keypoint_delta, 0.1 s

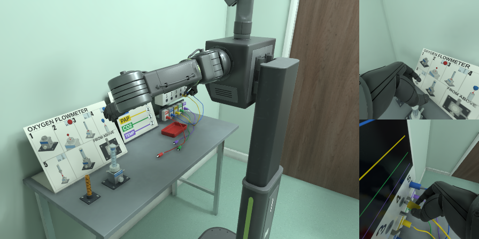R 49 567 1725, -63 77 1, 53 42 74, 4, tips 14 27 104, 13 50 105, 5 38 53, -9 36 47, -19 35 43. L -269 424 1003, -30 77 57, 88 0 47, 21, tips 13 -16 104, 13 -63 106, 5 -36 62, -8 -34 55, -18 -33 50. Base. Camera 736, 1 40 92, 100 -1 0

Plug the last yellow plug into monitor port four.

R502500499503502504499498497t500506499i501495499m500500501r500500500l501499501 L500500500497500497505500501t500500500i500500499m500499500r500500500l500500500 B500500500
